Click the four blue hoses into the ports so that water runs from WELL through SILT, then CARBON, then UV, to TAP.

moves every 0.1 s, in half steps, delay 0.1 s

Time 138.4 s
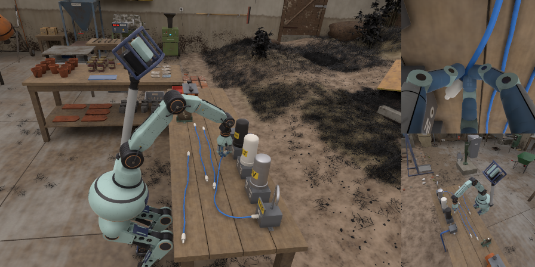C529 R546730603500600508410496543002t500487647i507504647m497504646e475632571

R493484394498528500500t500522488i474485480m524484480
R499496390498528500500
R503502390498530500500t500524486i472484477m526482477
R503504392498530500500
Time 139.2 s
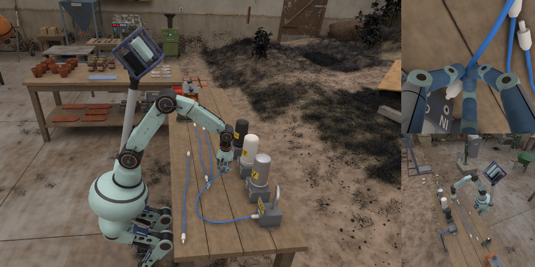C529 R545728556504600506437498578002t500487647i507504647m497504647e467625556

R505508392498528500500t500524486i472484477m526482477
R507512394498528498500t500522487i474485479m524484479
R513516404498530498500t500526484i469482473m528481473
R519524416498530500500t500522487i474485479m524484479
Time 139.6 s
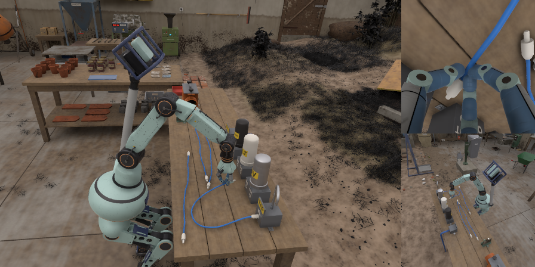C529 R547729532506600505455498589002t500486647i507504647m497504647e469626549

R523526436498528500500t500522488
R521526452498528498500
R516520468498528498500
R510514480498524498500
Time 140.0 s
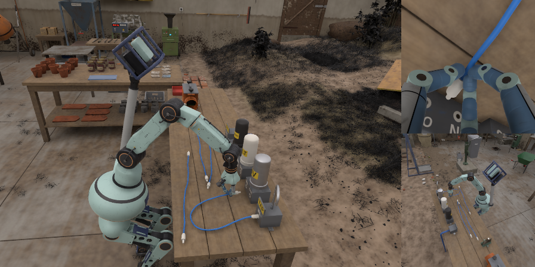C529 R551735519507600503476499597002t500487647i507504647m497505647e475631543

R504506492498514498500
hold
hold
hold
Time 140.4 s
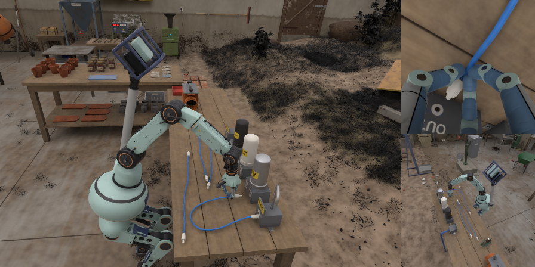C529 R552736517508600502484500599002t500487647i507504647m497505647e476632543

R512498502500502500500
R524496502
R528498502500504498500
R526498504
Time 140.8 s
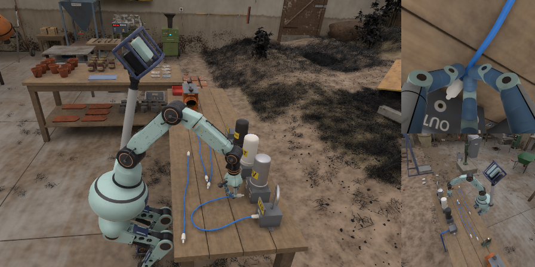C529 R555736518508600501486500599002t500487647i507504647m497505647e477633542

R524498504500504496500
R522500504
R518504504
R514508504
